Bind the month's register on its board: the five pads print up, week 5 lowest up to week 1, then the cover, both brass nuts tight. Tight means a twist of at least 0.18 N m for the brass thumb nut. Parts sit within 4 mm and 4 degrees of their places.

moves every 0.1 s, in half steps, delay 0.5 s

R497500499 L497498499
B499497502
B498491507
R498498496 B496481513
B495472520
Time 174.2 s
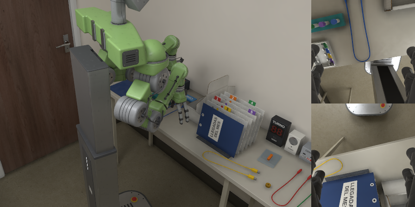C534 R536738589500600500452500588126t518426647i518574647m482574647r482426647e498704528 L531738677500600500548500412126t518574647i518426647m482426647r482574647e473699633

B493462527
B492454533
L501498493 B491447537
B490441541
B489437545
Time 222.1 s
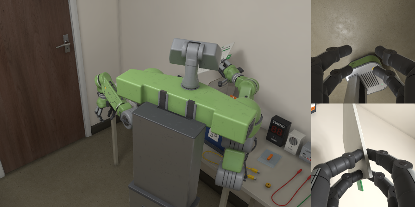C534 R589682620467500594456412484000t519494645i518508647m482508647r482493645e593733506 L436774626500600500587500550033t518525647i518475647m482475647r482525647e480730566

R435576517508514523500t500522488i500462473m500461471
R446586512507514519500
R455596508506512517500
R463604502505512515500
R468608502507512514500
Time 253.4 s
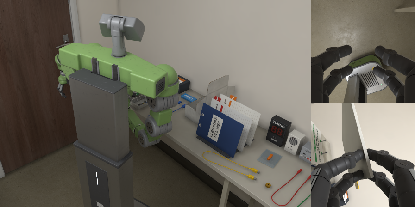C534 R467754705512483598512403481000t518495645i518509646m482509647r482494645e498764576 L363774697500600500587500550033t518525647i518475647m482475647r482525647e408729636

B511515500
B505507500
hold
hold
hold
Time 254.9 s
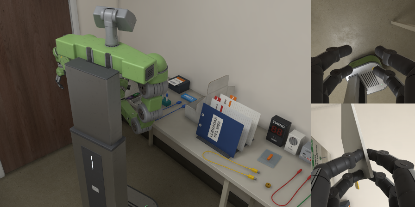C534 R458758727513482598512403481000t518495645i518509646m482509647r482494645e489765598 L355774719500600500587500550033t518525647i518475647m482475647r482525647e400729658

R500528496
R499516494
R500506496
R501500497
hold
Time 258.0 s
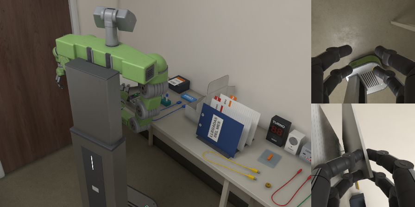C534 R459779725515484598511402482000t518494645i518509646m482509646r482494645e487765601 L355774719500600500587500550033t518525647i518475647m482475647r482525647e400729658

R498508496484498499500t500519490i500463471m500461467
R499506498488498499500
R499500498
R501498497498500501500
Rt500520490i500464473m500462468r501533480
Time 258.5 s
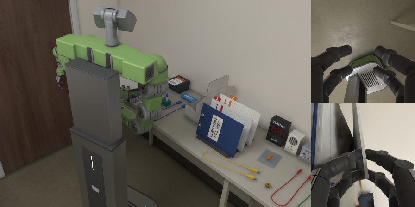C534 R458784725512503599513401502000t518493646i518507645m482507645r482493646e489765598 L355774719500600500587500550033t518525647i518475647m482475647r482525647e400729658

hold
hold
hold
R503498496
R503500496
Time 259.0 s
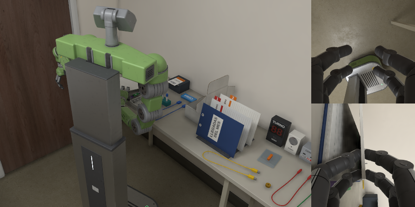C534 R458785725511509599512401508000t518493646i518507645m482507645r482493646e490765597 L355774719500600500587500550033t518525647i518475647m482475647r482525647e400729658

hold
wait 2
R501498497496500502500t500511495i500480489m500478487r500518491
R501500497490498502500t500499500i500499500m500499500r500501500
R501502497483496501500i500501500m500501500r500499500
R501504497474496501500t500499500i500502500m500501500r500499500
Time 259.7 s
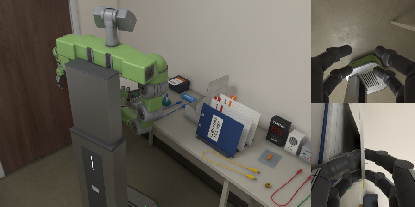C534 R458786725511509599512401508000t518493646i518507645m482507645r482493646e490765597 L355774719500600500587500550033t518525647i518475647m482475647r482525647e400729658

R501506497470496503500t500499499i500502499m500501499r500499499
R501506497469494504500t500498499i500502499m500502499r500498499
R500508496469494504500t500497500i500502500m500503500r500498500
R499508494469494504500t500498500i500501500m500502500r500498500
R498506486475494503500m500500501
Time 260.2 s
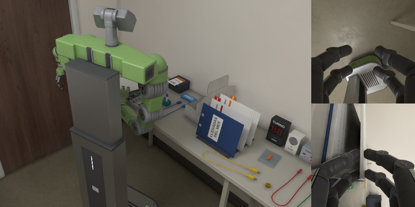C534 R458787724509521597513403520003t518490647i518509645m482509646r482490647e490764597 L355774719500600500587500550033t518525647i518475647m482475647r482525647e400729658

R494504474481496502500m500499500
R495500460489498501500t500501499
R495494456t500502499
R497488455r500502499
R497478461t500500501i500501501m500501501r500499500
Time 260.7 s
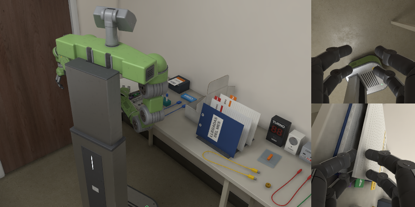C534 R458790724504544590514411543009t518486647i518511645m482512645r482487647e491762598 L355774719500600500587500550033t518525647i518475647m482475647r482525647e400729658

R498462472i500502502m500502501r500499500
R498450481t500499500i500503501m500503501
R499454489t500499500i500502501
R499468494
R500484496
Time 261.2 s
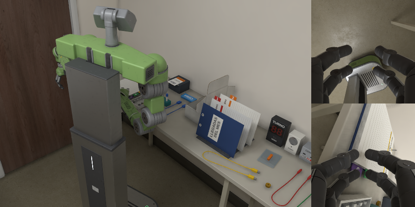C534 R457789714502550587513414549007t518487646i518511645m482511645r482487646e493762593 L355774719500600500587500550033t518525647i518475647m482475647r482525647e400729658

Ri500501500
R501498497
hold
B500499500
B498495500
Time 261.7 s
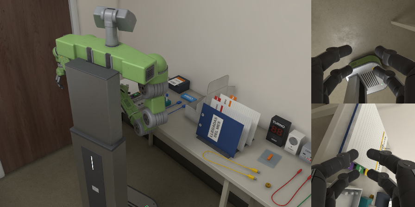C534 R456779711502550587513414549012t518486647i518514647m482514646r482486647e493761591 L355774719500600500587500550033t518525647i518475647m482475647r482525647e400729658

B495488500
B492479500
B488470500
B485462500
B482455500
B480448500
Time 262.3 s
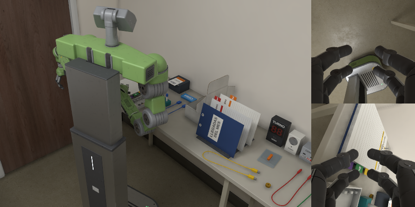C534 R457779710503550587513414549012t518486647i518514646m482514646r482486647e494761590 L356774718500600500587500550033t518525647i518475647m482475647r482525647e400729657

B477443500
B475438500
B474435500
B473432500
B473432499
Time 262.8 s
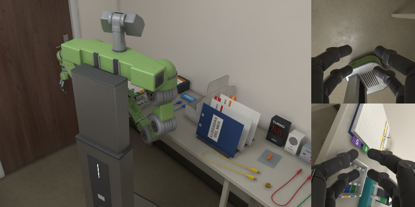C534 R470779691503550587514414549012t518486647i518514646m482514646r482486647e507761571 L369774699500600500587500550033t518525647i518475647m482475647r482525647e413729638

B473431499
B474433500
B474435500
B476439500
B478444500
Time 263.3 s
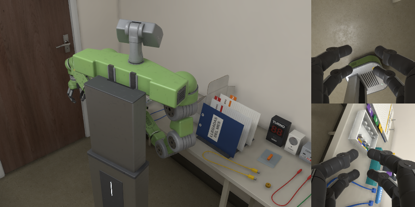C534 R488779665503550587514414549012t518486647i518514646m482514646r482486647e523761548 L387774673500600500587500550033t518525647i518475647m482475647r482525647e429729615

L499498498 B480450500
B482456500
B486463500
B489472500
B492481500
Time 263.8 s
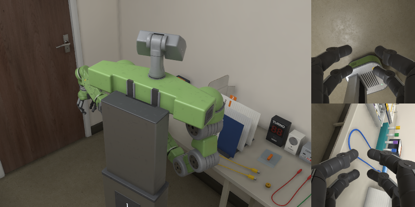C534 R509779635503550587514414549012t518486647i518514646m482514646r482486647e544761518 L408774643500600500587500550033t518525647i518475647m482475647r482525647e450729585

B496489500
hold
hold
hold
hold
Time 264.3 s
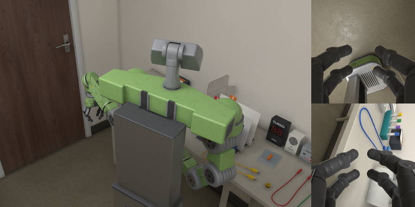C534 R521779617502550587514414549012t518486647i518514646m482514646r482486647e558761498 L420773625500600500587500550033t518525647i518475647m482475647r482525647e464729565

hold
hold
hold
hold
hold
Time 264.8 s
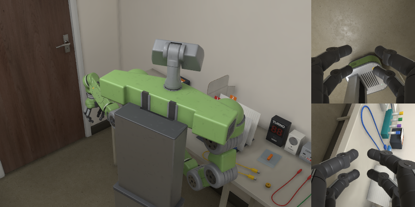C534 R521779617503550587513414549012t518486647i518514646m482514646r482486647e558761497 L420774625500600500587500550033t518525647i518475647m482475647r482525647e465729564

R505492497499498498500
R511480495498494496500
R522464494499488494500
R532450492498484490500
R542430491496478486500
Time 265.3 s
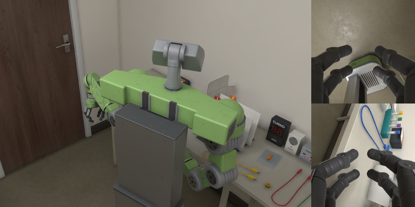C534 R522779617503550587514414549012t518486647i518514646m482514646r482486647e558761497 L420774625500600500587500550033t518525647i518475647m482475647r482525647e465729564

R550416490494472483500
R555408490495470480500
R558404491495468480500
R561404489495468480500
R563408488495468480500
